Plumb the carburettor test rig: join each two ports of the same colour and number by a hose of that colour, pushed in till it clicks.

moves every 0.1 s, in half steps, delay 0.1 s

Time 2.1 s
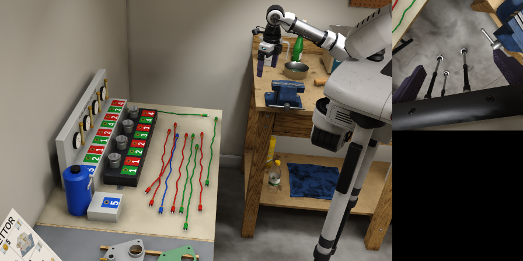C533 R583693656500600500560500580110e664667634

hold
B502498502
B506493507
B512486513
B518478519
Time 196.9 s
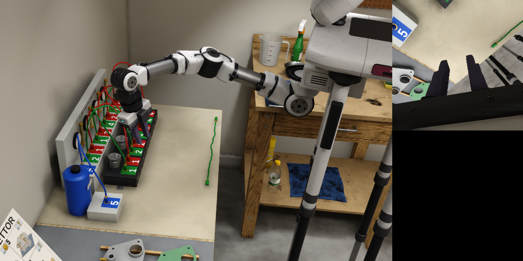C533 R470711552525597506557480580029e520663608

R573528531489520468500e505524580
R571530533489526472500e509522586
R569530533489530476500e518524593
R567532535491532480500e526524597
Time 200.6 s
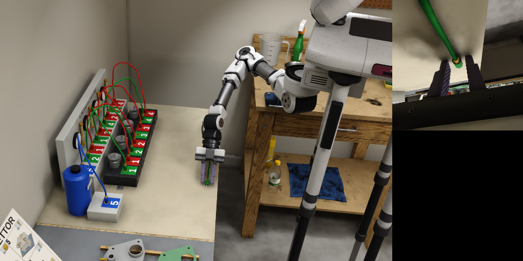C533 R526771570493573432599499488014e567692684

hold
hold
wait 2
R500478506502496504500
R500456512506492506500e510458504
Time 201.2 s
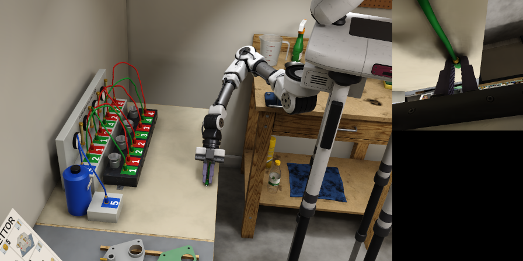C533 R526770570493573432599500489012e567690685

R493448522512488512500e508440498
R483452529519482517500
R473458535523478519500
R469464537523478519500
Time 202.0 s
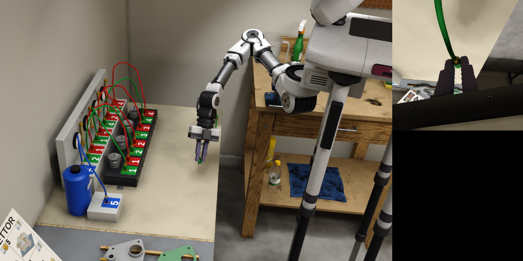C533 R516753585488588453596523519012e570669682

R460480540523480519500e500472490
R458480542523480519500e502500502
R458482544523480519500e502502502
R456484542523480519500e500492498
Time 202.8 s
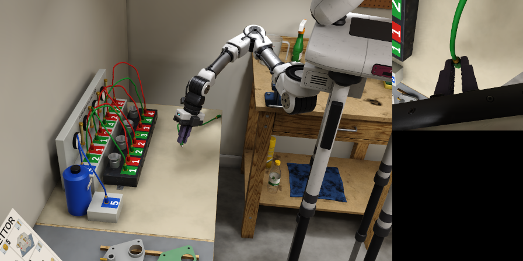C533 R497745603473594480575534557012e570667682

R456490540523480519500e500486496
R454490540523478519500e500506502
R454490542523478519500e500520506
R454492542523480519500e500514504
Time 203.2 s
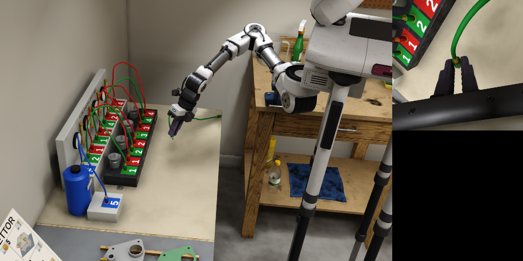C533 R487743612462592491559532574012e570667682

R454494540523480519500
R452496540525478521500
R451498538523478521500e498494496
R451500538523480519500
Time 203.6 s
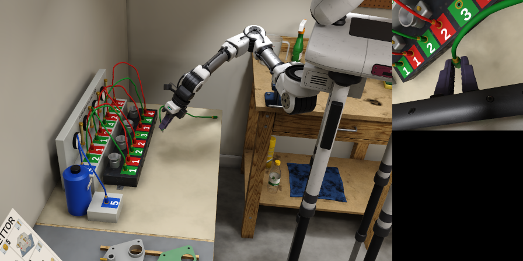C533 R477742621449586500542525587012e570667682

R449502538523480519500
R449506536523480519500
R449512534523480521500e492514500
R451520528523478521500
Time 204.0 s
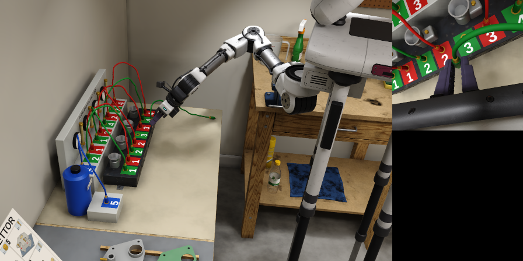C533 R466743629437578505525514596012e568669682

R453532520523480519500
R456544512521482517500
R464544507512488512500
R474534503
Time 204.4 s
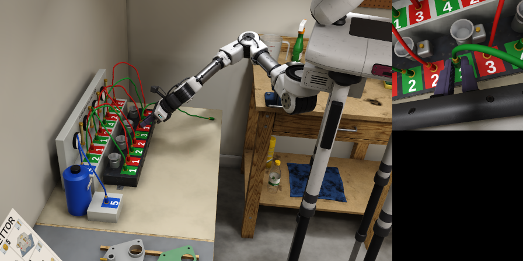C533 R456751633427568507510500600012e565679682

R488518500
R498506500502500500500
hold
hold
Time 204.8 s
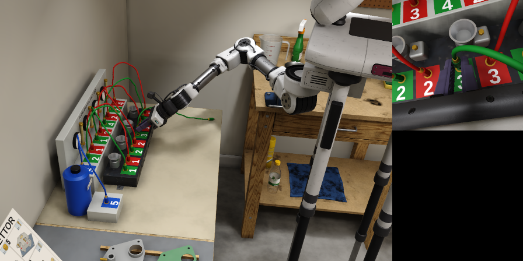C533 R454754633426567507508499600012e563681682

R500506500
R500512500500500502500e498508500
R500518500
R500522500
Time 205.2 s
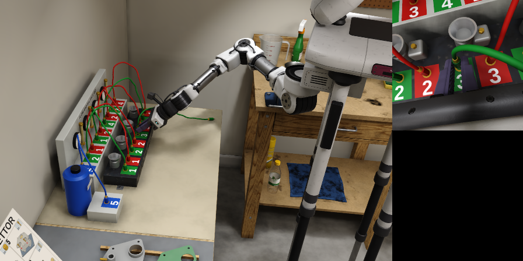C533 R454756633425566507508499600012e563683682

R498530500500500498500
R498540500500500496500
R496546502500500494500
R496548502e484512491
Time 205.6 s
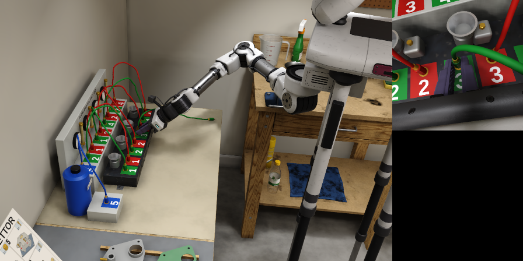C533 R454759633424565507508498600012e563687682

Re488508492
R498544502
R500522500
R502500500500502492500
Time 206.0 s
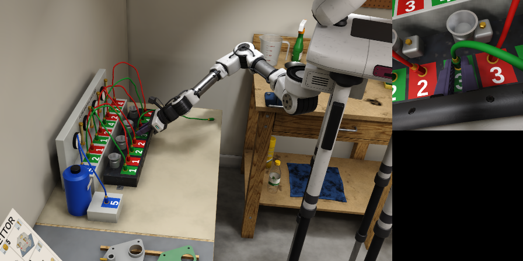C533 R454759633424564507508498600012e563686682

R504494500500502496500
hold
hold
R502494500500500500514
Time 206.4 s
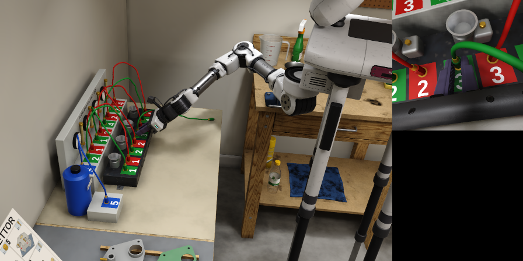C533 R454759633425566507509499600012e563685682

hold
hold
hold
hold
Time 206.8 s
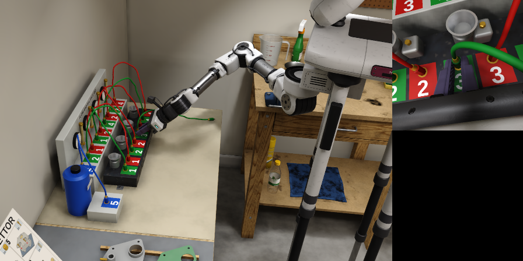C533 R454759633425566507509499600019e563685682

R502498500
R500500500
hold
hold
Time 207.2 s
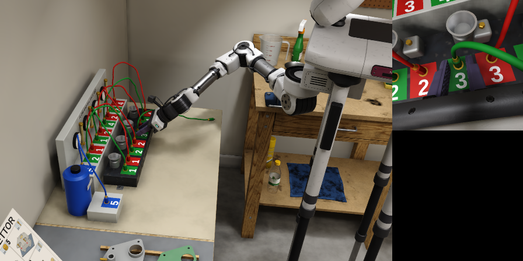C533 R454758633425566507509499600026e563685682

R518484497500500500503
R538468497500498496500
R556454498503494486500e530420501
R564448498505492476500e528390487
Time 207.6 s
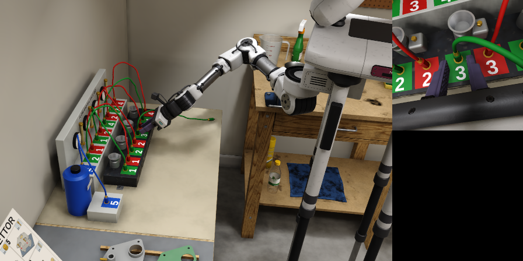C533 R461752633428569507507497600029e567676683

R568454507507490468500e538408491
R569468523507490466500e546448502
R567478535507488466500e551482514
R564484544507488466500e549506520
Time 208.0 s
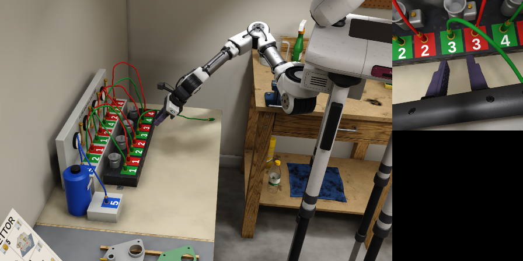C533 R476744637446584506498492600029e577663683

R564490546507488466500e543524522
R564494550507488466500e537516517
R562498552507488464500e528508511
R562500552507488464500e524516511
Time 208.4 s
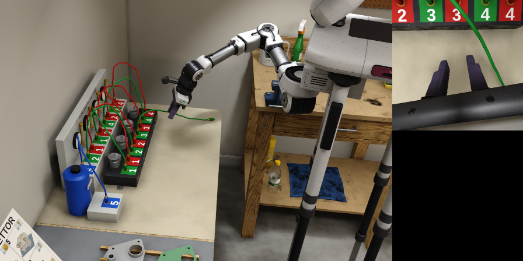C533 R490742647468595506487489599029e585666687

R560502554507490466500e522512509
R560504556507490466500
R558504556509488466500
R558508554509488466500
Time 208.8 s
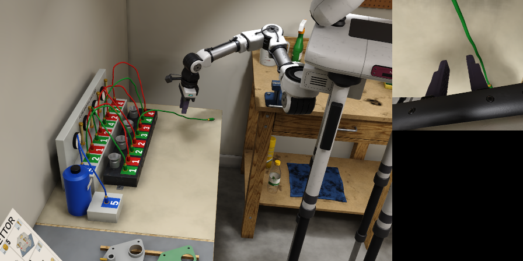C533 R501743657489599508477489597029e589667688

R556512554507490466500e500488496
R556514556507490466500e500492498
R556516554509488468500e500518506
R554522554509490468500e498528508
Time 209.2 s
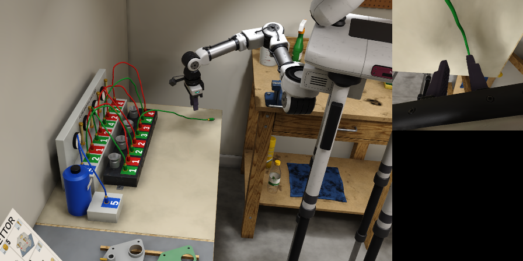C533 R516746670516598514465492593029e590667688

R554528552507490466500
R552534548507490466500
R544546538509488468500e472506495
R535554531507490472500e464506493
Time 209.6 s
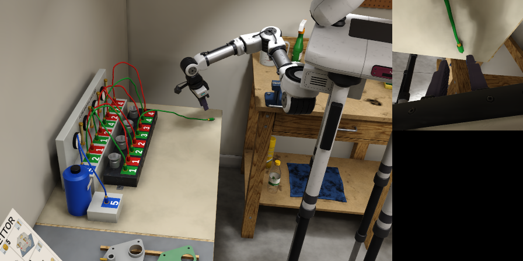C533 R526752680536591520457497590029e589670689

R525550519505494480500
R516540509504496490500
R508522504502498496500
hold
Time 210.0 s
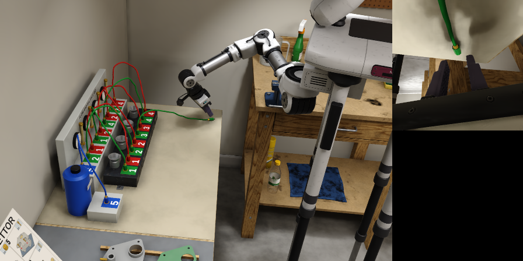C533 R531762683547585525453500588029e583674688

hold
R504518504500500500497
R510536510500500498500
R512540510
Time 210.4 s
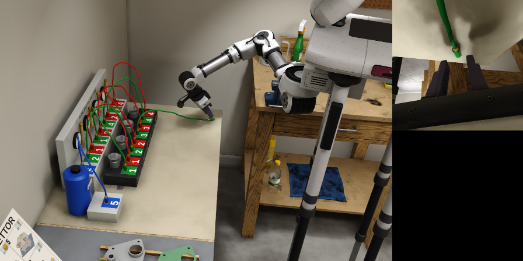C533 R532766684547585525453500588026e583676689

R510530506
R508520504
R504512502e500500500
R502506502
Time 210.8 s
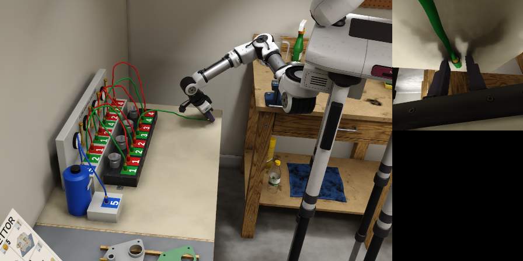C533 R534771685548584525453501588026e584679689

hold
hold
R500500498500500500474
hold
hold
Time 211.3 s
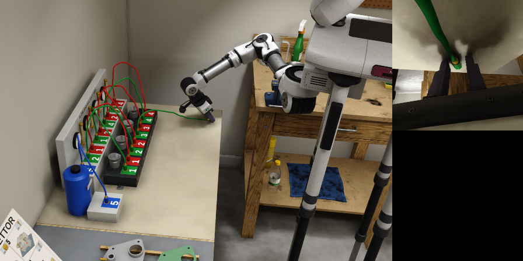C533 R534771685547584525453500588026e584678689

hold
hold
hold
hold
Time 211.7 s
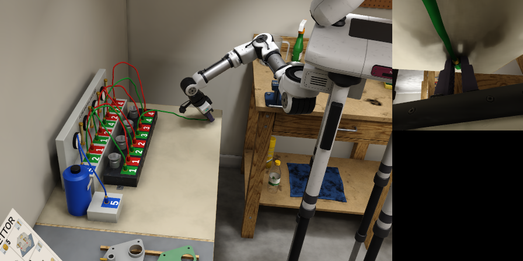C533 R534771685547584525453500588012e583678689

hold
R496476498498500500500
R490450496492500502500
R478428495480500507500
R468418493470500509500e524472499
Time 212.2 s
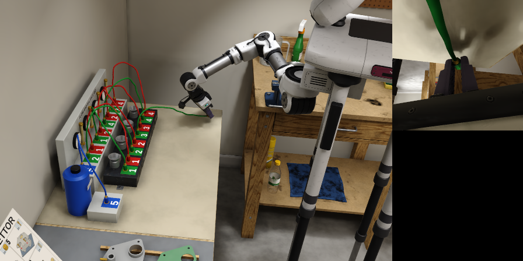C533 R531762684545587519453506588012e586675689

R460414494464502509500e514476497
R454416494464504511500
R448420496464506513500
R444424494466508513500
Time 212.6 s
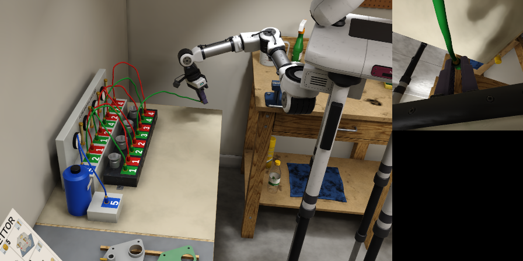C533 R521743683537593494454524585012e588672689

R440426494469510515500e482504497
R438428494469512517500e478500495
R436428492471514519500e474504495
R434432493473516519500e472506493
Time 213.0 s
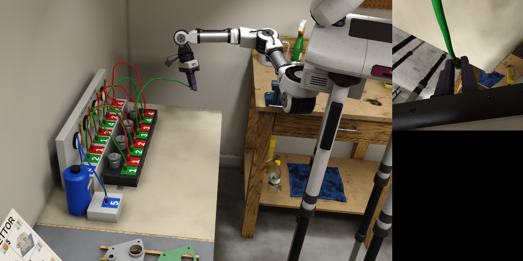C533 R508727682523592470457538582012e584673688

R430438493477518521500e472506493
R424440491479518525500e472506493
R420444489483520527500e478500491
R418452491489522528500
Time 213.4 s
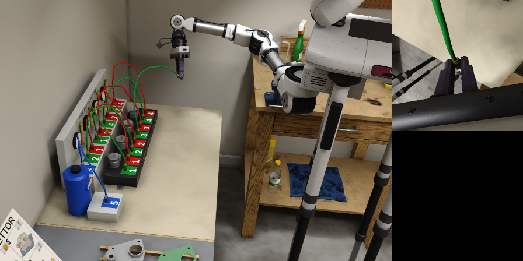C533 R491714681502589453461544581012e577673686

R414462489493522530500
R409472488497522532500
R405488484501520532500e488508496
R405506484505520532500e490510498
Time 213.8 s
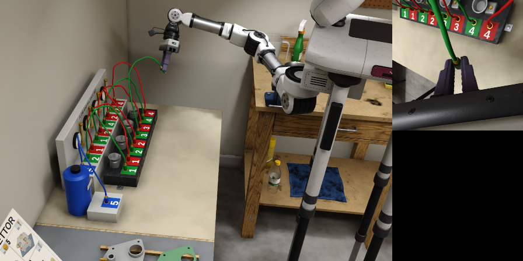C533 R474708679478585453465538585012e574674685

R411528481509518534500e498522504
R417546481511516534500e502530506
R423558483513516534500e504534508
R425562481515514533500e500536506
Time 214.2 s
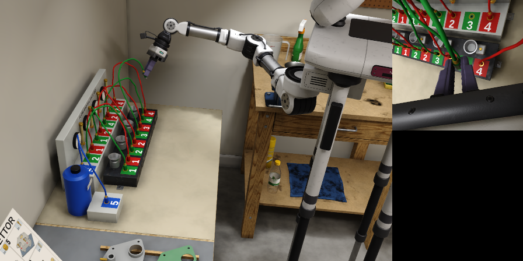C533 R453716675450579465469522593012e572680686

R427566481515512533500e492536502
R427568481517510531500
R427568481517508527500
R429566479513506522500
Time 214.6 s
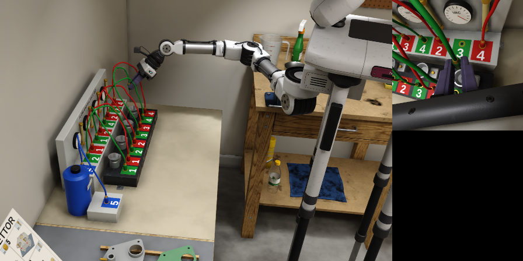C533 R437730671431569478473504596012e568688685

R431564479506502512500
R437562480e441532468
R451550484
R466534489
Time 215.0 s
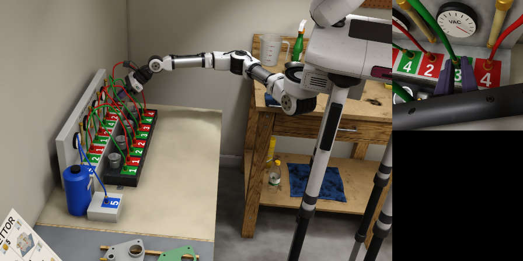C533 R425741667428566480474500596012e559694680

R484518495
hold
R500500500
hold
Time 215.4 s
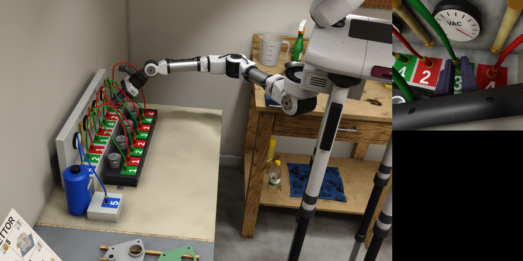C533 R422745666427566480474500597012e554697677

hold
R500508500
R500514500502500502500
R498520500
R500522500
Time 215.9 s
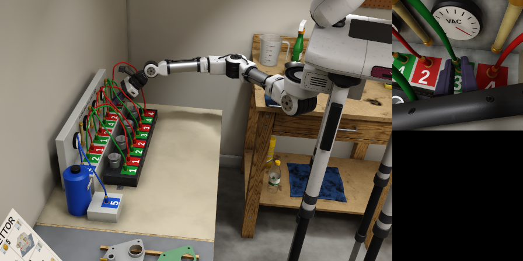C533 R422746666427566481474499596012e554699677

R498530500
R498542500500500496500
R496550500502500494500
R496556500502500492500
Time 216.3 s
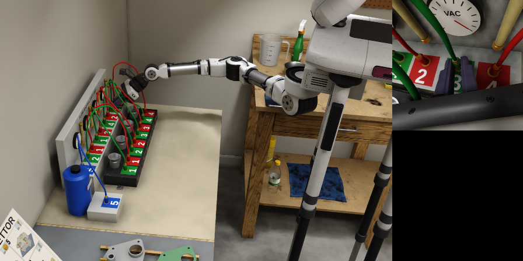C533 R422749666426564481474499597012e554701677

R496554500
R496544500
R498522502502500494500
R500502502502500496500e502484502
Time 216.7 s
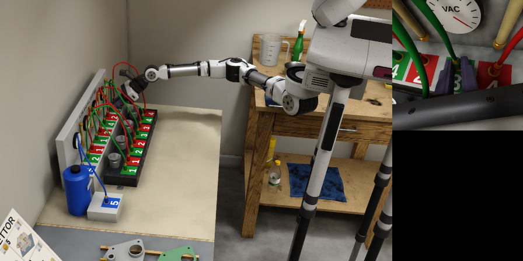C533 R421750666426565481474499597012e554702677

R500496502
hold
hold
R500496502500500502500
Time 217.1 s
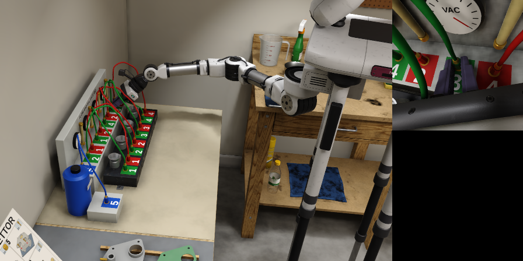C533 R421750666427566481474499596012e554700677

R502496502500500502514
R502494502
hold
hold
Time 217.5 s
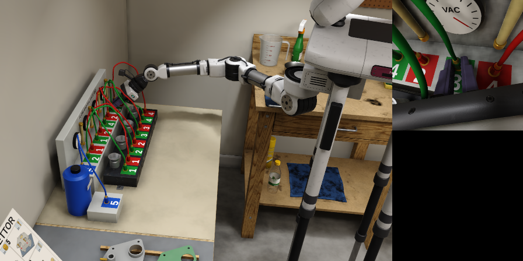C533 R421749666427566481474499596021e554700677

hold
hold
hold
hold
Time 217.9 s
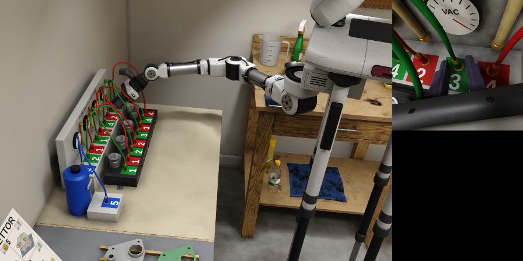C533 R422749667427565481474499596026e555700677

R516486503500500500503
R536468511500500500503
R557450516500500500503
R567440517500500500503
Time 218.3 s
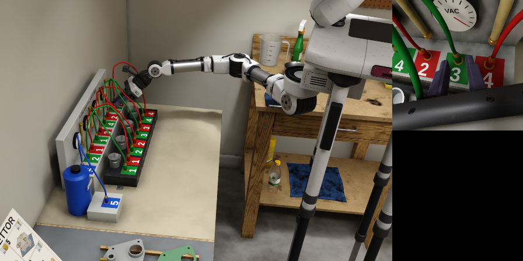C533 R427744668427566481474499596029e558698680

R571438519e573452535
R571438519498498502500e575458531
R571438519
R571438519
